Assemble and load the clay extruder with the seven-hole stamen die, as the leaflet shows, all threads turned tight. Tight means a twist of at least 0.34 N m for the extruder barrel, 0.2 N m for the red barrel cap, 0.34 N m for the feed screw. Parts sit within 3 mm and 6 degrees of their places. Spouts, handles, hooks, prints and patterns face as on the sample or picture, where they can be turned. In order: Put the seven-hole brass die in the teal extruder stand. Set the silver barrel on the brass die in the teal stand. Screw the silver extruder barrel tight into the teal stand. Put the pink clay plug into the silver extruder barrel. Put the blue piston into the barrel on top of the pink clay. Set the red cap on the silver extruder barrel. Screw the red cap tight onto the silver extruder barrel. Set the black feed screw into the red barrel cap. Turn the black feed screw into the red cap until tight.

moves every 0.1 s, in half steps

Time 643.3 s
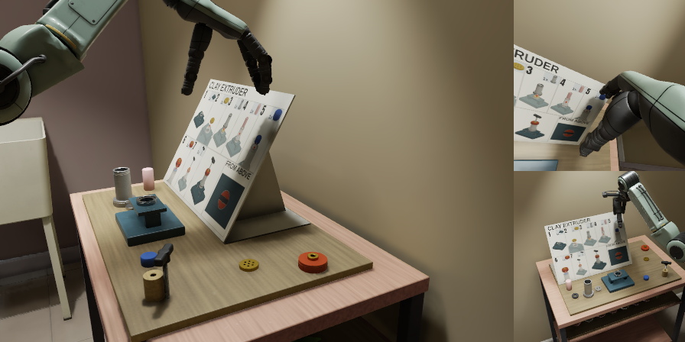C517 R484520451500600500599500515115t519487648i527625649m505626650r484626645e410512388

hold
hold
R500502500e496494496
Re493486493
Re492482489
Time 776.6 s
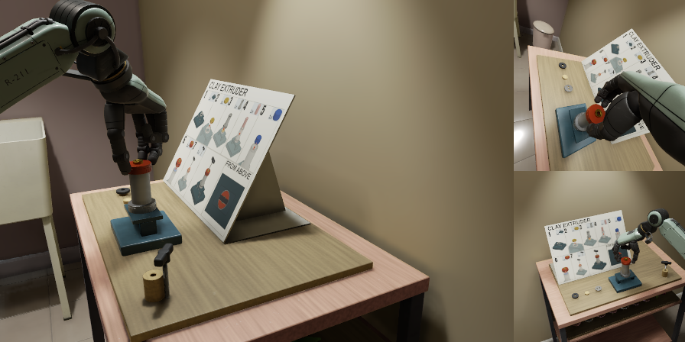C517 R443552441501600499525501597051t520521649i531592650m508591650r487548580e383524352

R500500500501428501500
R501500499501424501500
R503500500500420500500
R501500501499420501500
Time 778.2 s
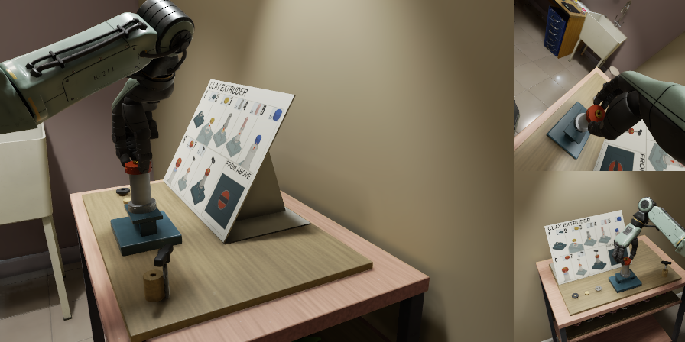C517 R443552441500600500447500585039t520527649i531583650m508585650r487548576e402517365

R500500500501578499500i499493499m500495499r500500497
R500500500500578500500m499494499r500500497
R500500500500578500500r500500497
R499500499501576499500r500500497
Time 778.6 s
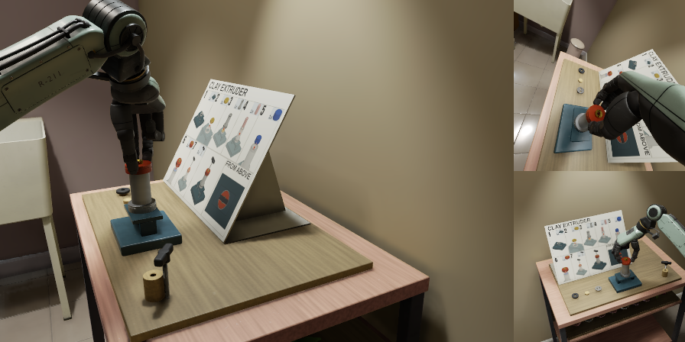C517 R443552441500600500504500600038t520527649i531583650m508585650r487548573e389522356

R499500499500572497500r500501497
R500500497499568499500
R500500497500566500500m500494498r500501497
R500502497500566500500
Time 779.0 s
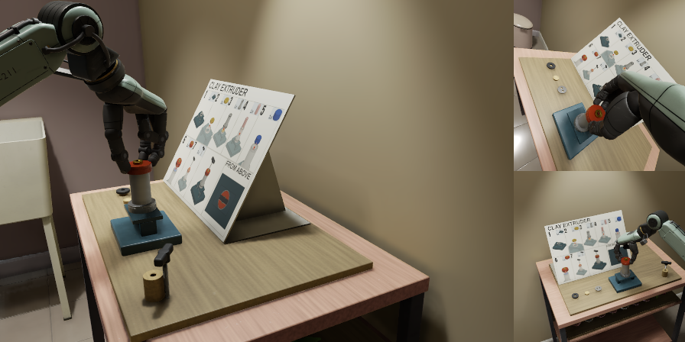C517 R443552441500600500554500584038t520527649i531583651m508585650r487550570e380525350

R500500497499566499500
R499500499499566499500r500502498
R497502497497566500500
R499500496497568500500
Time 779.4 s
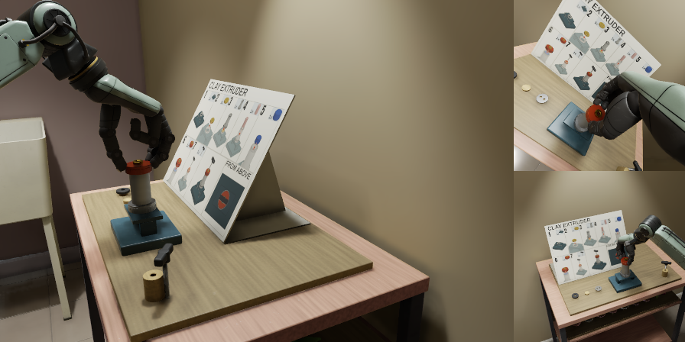C517 R443552441500600501588500548038t520527649i531584651m508585650r487552567e378525352

R497502497497570500500
R497502497497574500500
R497500497497578500500
R497502497496578501500
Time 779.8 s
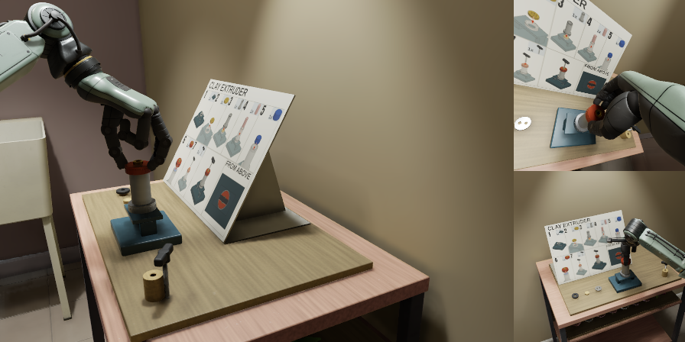C517 R443552441501600501600499493038t521527649i531584651m508585650r487552567e380523361

R497502497497578503500
R497500497497576503500
R497500497497550500500
hold
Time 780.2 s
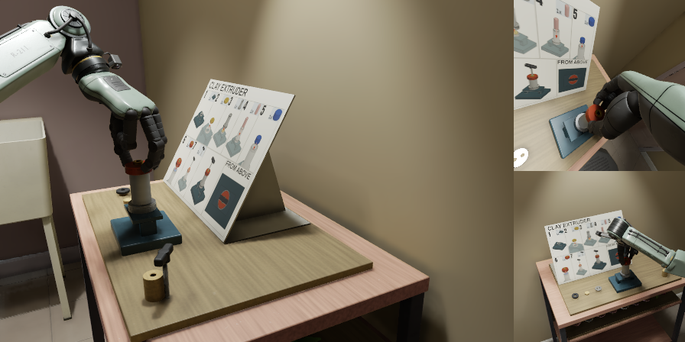C517 R443552441501600500587499451038t521527649i531583651m508585650r487552567e383518374

Rt498509498
hold
Rt499507499i499494499m500495499
Rt500503500i500498500m500498500
R497500497499496501500t501500500i500501500m500501500
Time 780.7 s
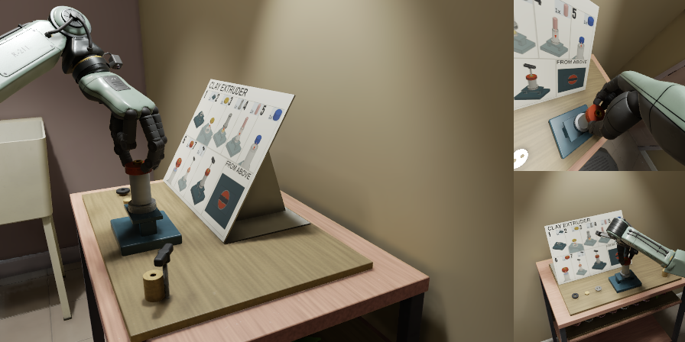C517 R443552441501600500587499451039t521526649i531584651m508585650r487552567e384518375

Rt500499500
R497502497499492501500i500501500m500501500
R497502497499482501500t499499500m500501500
R499500499499468501500t499497500i499502500m500503500
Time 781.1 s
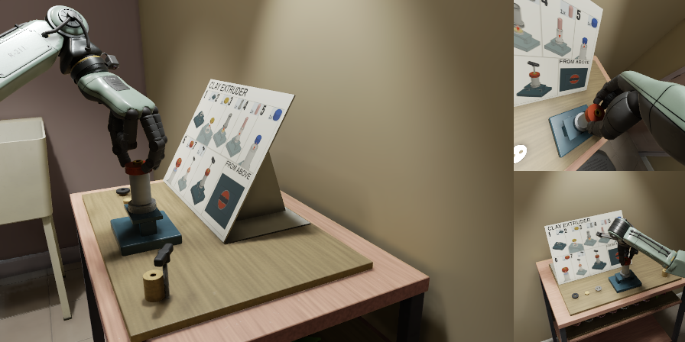C517 R443552441500600500591500458042t522525649i532586651m508587650r487552567e383519373

R499500501500446500500t499494500i499507500m500505500r500499503
R499502499501428501500t498495500i499507499m500504500r500497507
R500500497501422501500t499498500i500504499r500497508
R500498500500422500500t499501500i500500499r500498508
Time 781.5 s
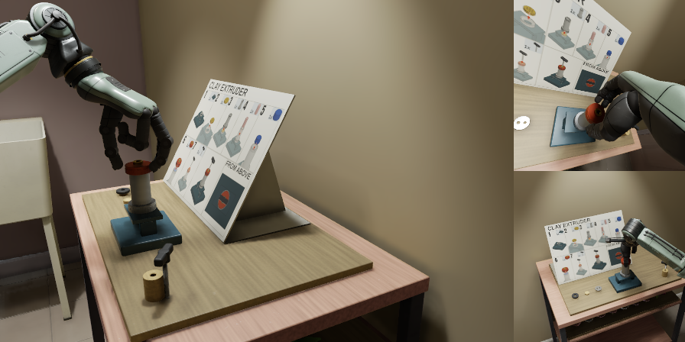C517 R443552441499600499600501505053t520520649i531593650m508591650r487549573e380523361

R500500500501424499500r500500506
R500500500501426499500i500499500r500500504
R500500500503430500500
R500500500501434501500
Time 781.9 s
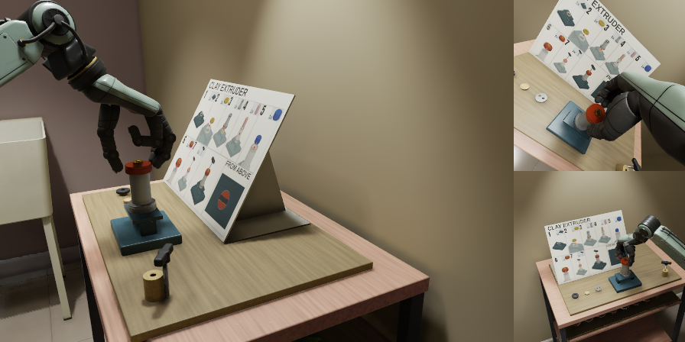C517 R442552441500600499582500557051t520521649i531591650m508591650r487548579e378525351

R501500499500434500500
R501500499500434500500
R500500500501436501500
R500500500501434501500
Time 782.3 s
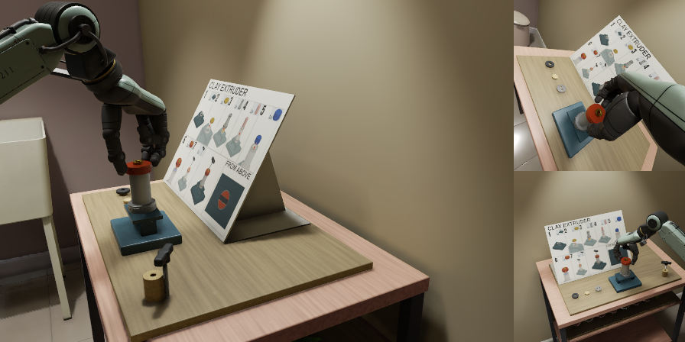C517 R442552441501600499545500590051t520521649i531591650m508591650r487548579e381525351

R501500501501432501500
R500500500501428501500
R501498499500424500500
R503500500499420501500
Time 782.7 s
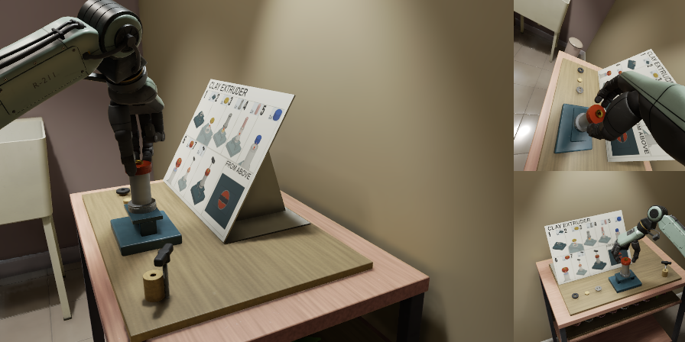C517 R442552441501600500491500600051t520521649i531591650m508591650r487548579e389522356

R501500501499420501500
R500500500499420501500
R500500500499418501500
R500498500499426501500t500503500i500498500m500497500
